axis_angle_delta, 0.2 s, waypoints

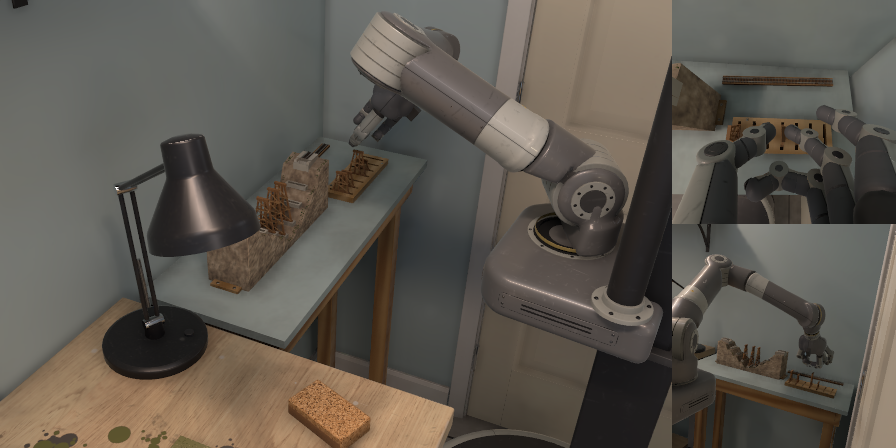R 608 -234 980, 57 4 -82, 10 -99 2, 11, tips 0 -23 176, 30 51 178, 0 11 178, -30 -25 119. Base. Camera -121 1131 1686, 43 -74 -52, -86 -51 3

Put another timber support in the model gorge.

position: 0.0 -0.3 -2.3; rotation: -0.71 -0.29 -0.64 0.4; thumb: 0.0 0.0 0.0; index: 0.0 0.1 0.0; middle: 0.0 0.0 0.0; ring: 0.0 0.0 0.0
base: 0.0 0.0 0.0
